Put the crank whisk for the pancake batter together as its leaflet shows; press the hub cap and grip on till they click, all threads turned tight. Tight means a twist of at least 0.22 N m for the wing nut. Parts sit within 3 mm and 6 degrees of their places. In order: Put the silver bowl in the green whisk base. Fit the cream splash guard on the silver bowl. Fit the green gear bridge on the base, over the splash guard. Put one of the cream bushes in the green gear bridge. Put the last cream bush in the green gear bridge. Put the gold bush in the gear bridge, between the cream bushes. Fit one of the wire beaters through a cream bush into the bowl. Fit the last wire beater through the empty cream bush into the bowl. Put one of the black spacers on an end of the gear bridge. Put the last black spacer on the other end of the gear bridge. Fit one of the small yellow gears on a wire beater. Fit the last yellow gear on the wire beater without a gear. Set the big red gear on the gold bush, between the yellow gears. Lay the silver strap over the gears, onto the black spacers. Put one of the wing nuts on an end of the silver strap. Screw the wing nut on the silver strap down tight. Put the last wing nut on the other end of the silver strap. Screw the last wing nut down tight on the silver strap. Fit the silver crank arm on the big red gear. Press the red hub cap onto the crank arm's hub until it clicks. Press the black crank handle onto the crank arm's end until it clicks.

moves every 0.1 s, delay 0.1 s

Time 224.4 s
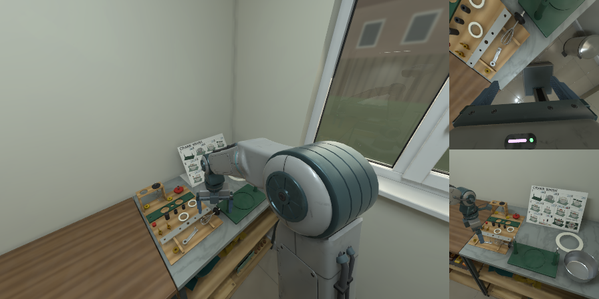C526 R492625359500600500600500503110e527530287 E497527

hold
E494510
E479533
E463559
E454574
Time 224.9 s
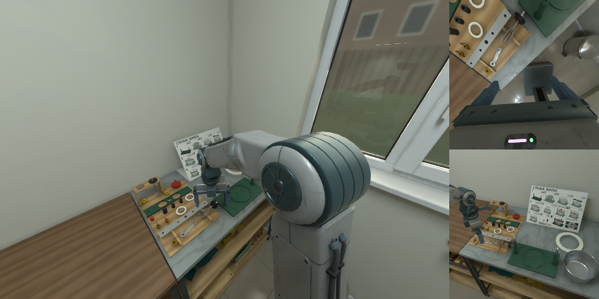C530 R487624359500600500600500507110e525528289 E495531

E460565
hold
hold
hold
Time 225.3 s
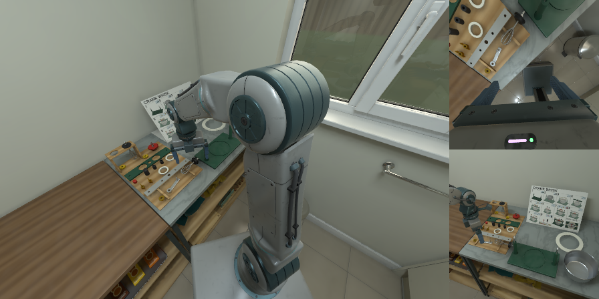C544 R467619358500600500597500523110e515523294 E486545

hold
hold
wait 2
B501500497
B503500486
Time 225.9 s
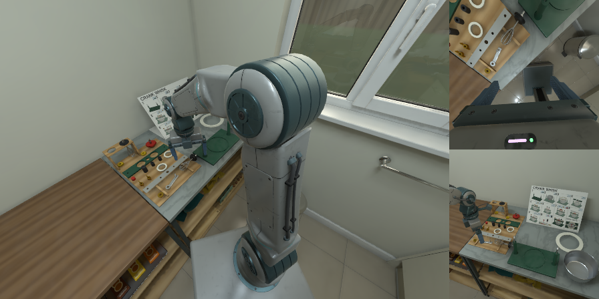C545 R466619358500600500597500524110e514523295 E486546

B507500469
R501500501 B512499452
B515499439
R501500502 B517499431
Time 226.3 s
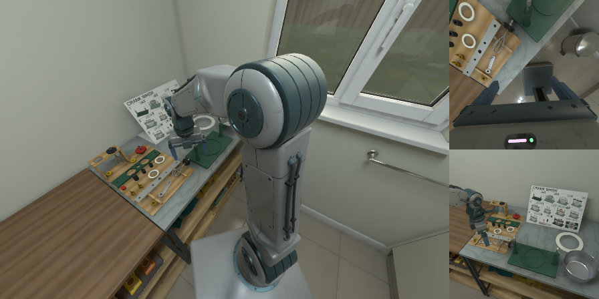C545 R466619358500600500597500524110e514523294 E486546

R501500501 B518499428
B518499429
B516499435
B513499445
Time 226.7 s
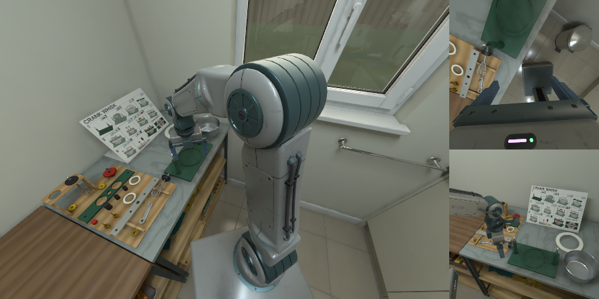C545 R466619358500600500597500524110e514523293 E486546

B510499459
B506500476
R499500499 B503500493
R499500498 B502500507
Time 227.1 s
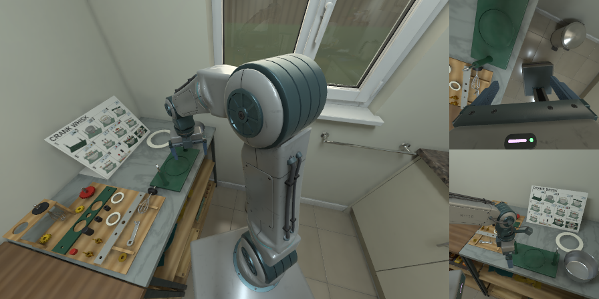C545 R466619358500600500597500524110e514523294 E486546

B503500517
B506500527
R499500500 B508500536
B511500544
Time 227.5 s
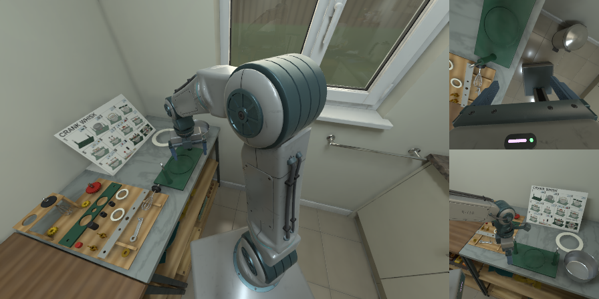C545 R466619358500600500597500524110e515523295 E486546

R499500499 B512500552
B514501559
B515501566
B517501572
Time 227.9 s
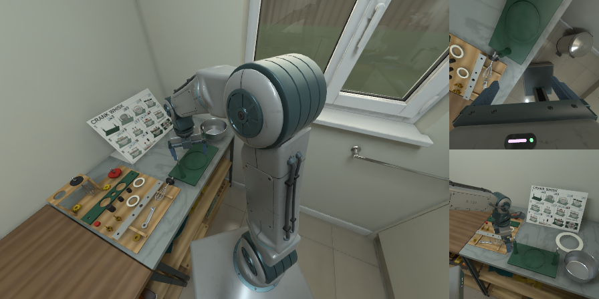C545 R465619358500600500597500523110e514523295 E486546

B518501576
B519501581
B520501585
B521502588
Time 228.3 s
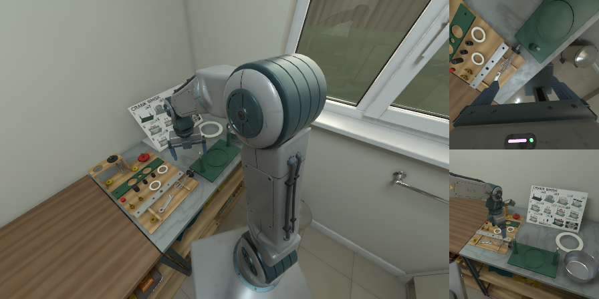C545 R465619358500600500597500524110e514523295 E486546

R499500500 B521502589
B521502588
R500499499 B520502585
B520502583
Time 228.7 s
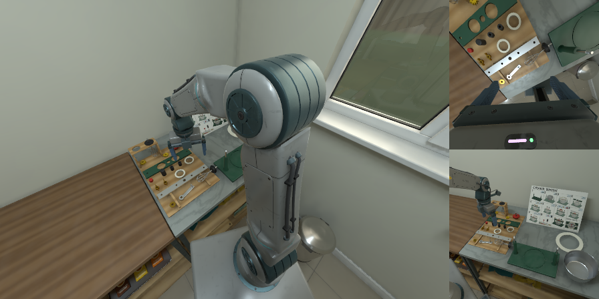C545 R465619358500600500597500524110e516523294 E486546

B519502580
B518502575
B516501570
B515501563
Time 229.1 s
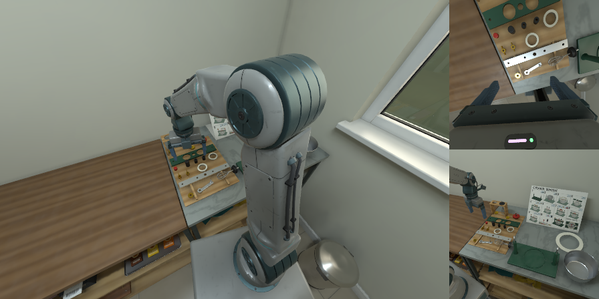C545 R465619358500600500597500524110e516523294 E486546

B514501557
R501500501 B512501549
B510501541
B508501532
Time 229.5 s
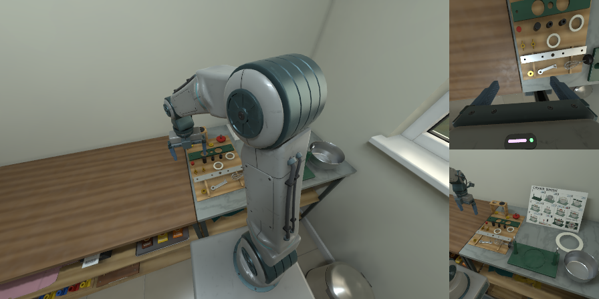C545 R465619358500600500597500524110e515523294 E486546

B505501523
B503501513
R501500500
hold
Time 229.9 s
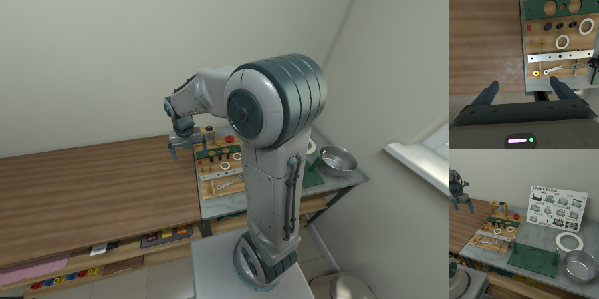C545 R465619358500600500597500524110e514523295 E486546

hold
hold
hold
R516498503500501500460 B500500500
R533496506500502499460
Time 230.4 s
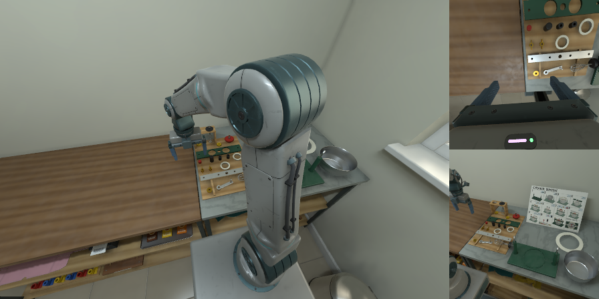C545 R465619358500600500597500524110e514523295 E486546

R550494509500504499460
R558494511500504499460
R562495511500505498460
R563495511500505498500
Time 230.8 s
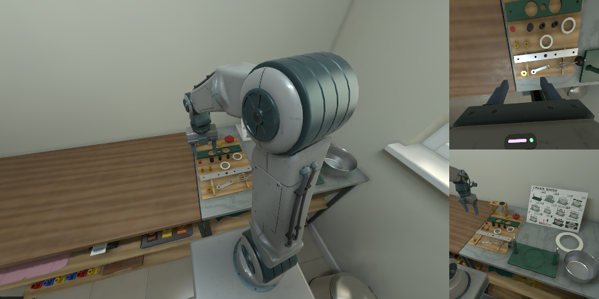C545 R484617361501600500598499519053e520521290 E486546

R563496512500504498500
R563496512500504498500
R563497512500505498500
R563497511500505498500
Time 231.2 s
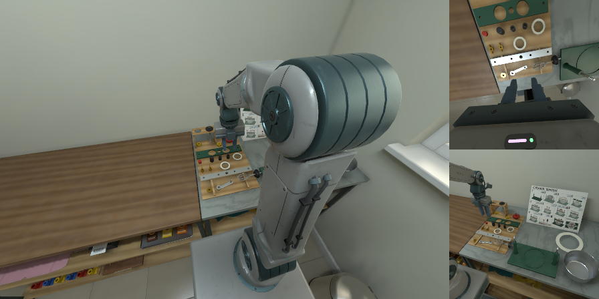C545 R510615365503600500599497513030e524521287 E486546

R563498512500504498500
R563499512500504498500
R563500512500505498500
R563501511500505497500
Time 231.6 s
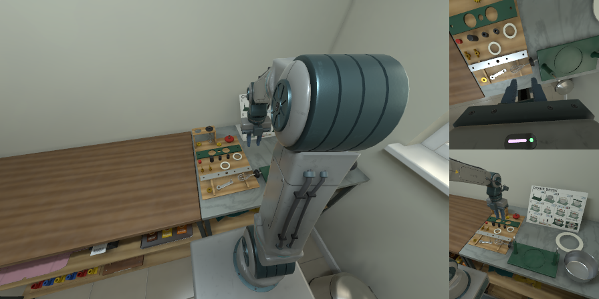C545 R533614369505600499600495507030e527521289 E486546

R563502512500505497500
R563503512500504498500
R563504512500504498500
R562505511501504498500
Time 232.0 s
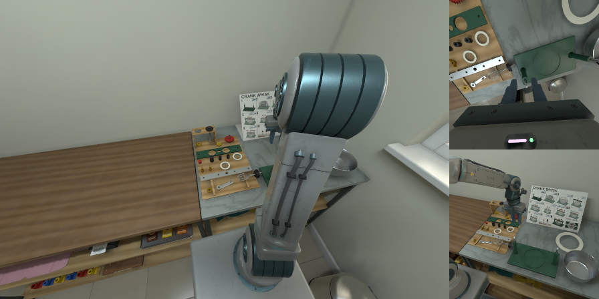C545 R562615374508600498600492500030e531523298 E486546

R562507511501505498500
R562509512501505498500
R562511512500505498500
R561514511501504498500
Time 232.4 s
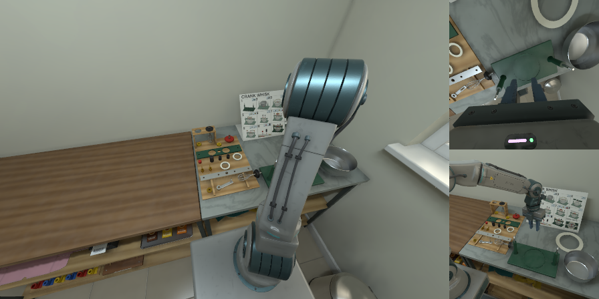C545 R588618378510599498599490493030e538528310 E486546

R560518511501503498500
R559522511501502499500
R555528511
R550535509
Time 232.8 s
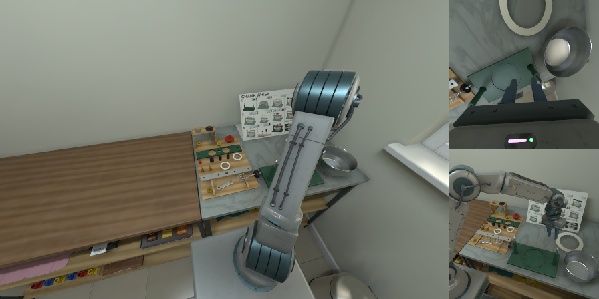C545 R614625382511599498599488489030e550537323 E486546

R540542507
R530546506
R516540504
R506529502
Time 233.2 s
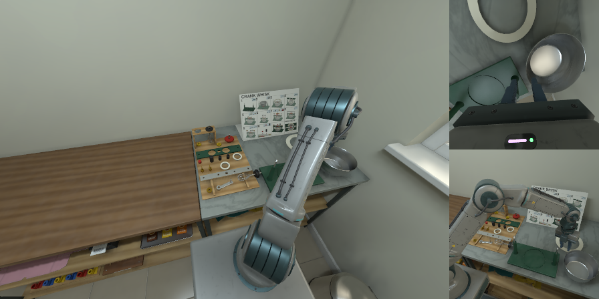C545 R631641385511599498599488488030e563549332 E486546

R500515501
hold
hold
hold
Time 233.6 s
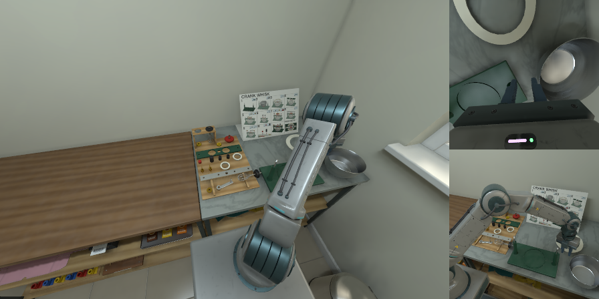C545 R633649385512599498599488488030e566553334 E486546

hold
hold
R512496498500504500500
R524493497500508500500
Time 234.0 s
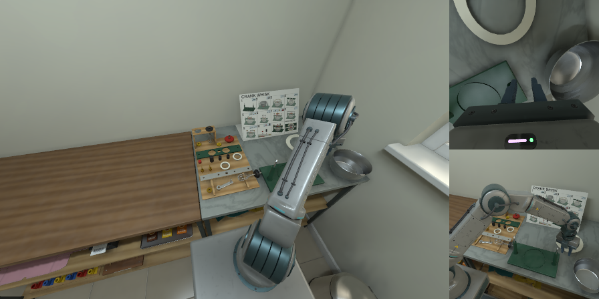C545 R633649385512599498599488488030e566552334 E486546

R535493495500511499500
R537496495500512499500
R528502496500509500500
R515509498500505500500
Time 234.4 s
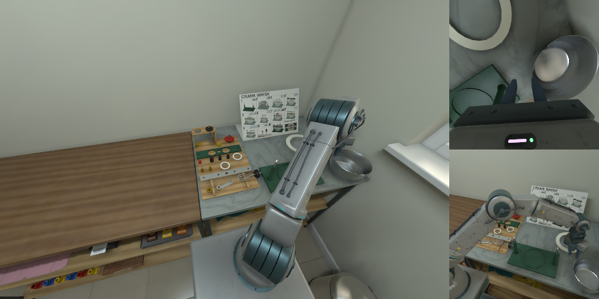C545 R645646384512599496596487475030e572558335 E486546

R505508499
hold
hold
R501507500
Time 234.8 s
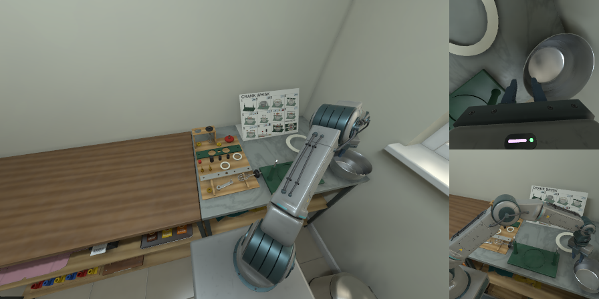C545 R649649383512599496595487471030e575561336 E486546

R501515500
R502519499499499500500
R502518499
R502516500500500500500
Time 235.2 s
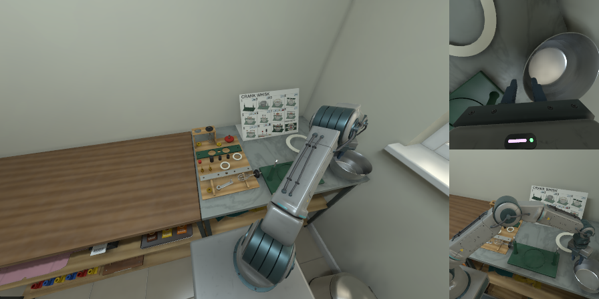C545 R650654383512599495595487471030e576563337 E486546

R501513500
R501508499
R500503499500500500470
hold
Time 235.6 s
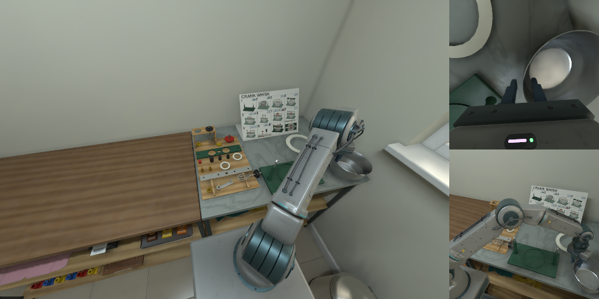C545 R650659382512599495595487471030e577566338 E486546

R500499500
hold
R500498500
R500489500
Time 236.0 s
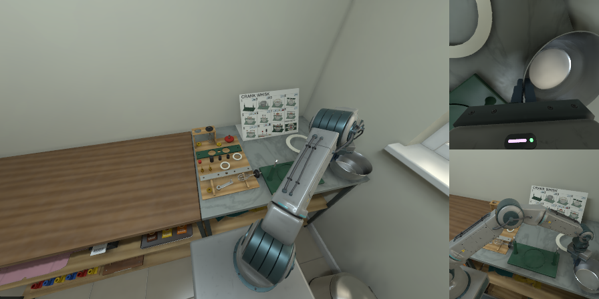C545 R650659382512599495595487472004e577566338 E486546

R500476500500502500500
R500461499501508500500
R498452500501514500500
R496444500501519500500
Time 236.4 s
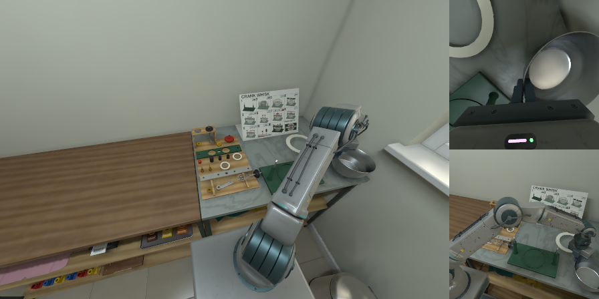C545 R650653382511599495594488469004e576563336 E486546

R494440501500521500500
R491438501500521501500
R488439501500521501500
R484440500500522500500
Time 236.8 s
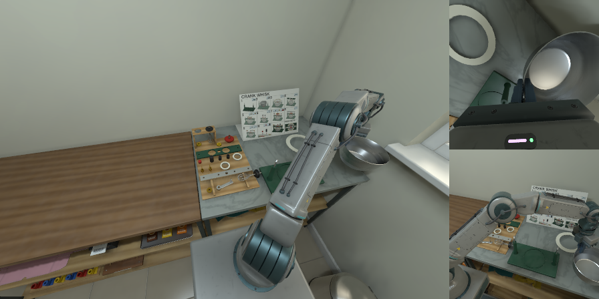C545 R647627383507600493580490441005e573557334 E486546

R478440500499523498500
R469446503499522499500
R463453504499522500500
R453467505499522500500
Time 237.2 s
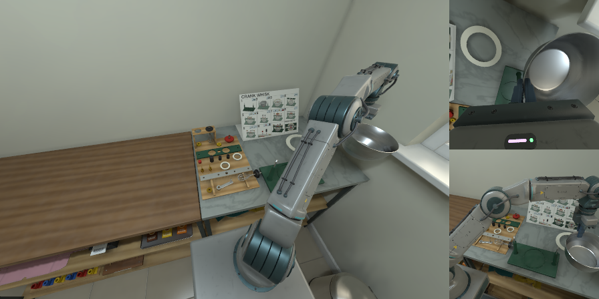C545 R638603384505600492557491419004e568552332 E486546

R445482505499522500500
R443504506498521500500
R447523505498521500500
R455539504498522500500
